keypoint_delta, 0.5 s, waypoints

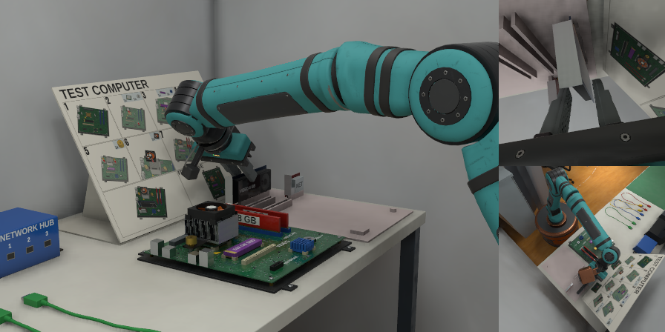R -13 323 1385, 40 69 61, -84 1 55, 28. Camera 388, 0 22 98, 100 1 0

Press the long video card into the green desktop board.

R503510505500500500500500500
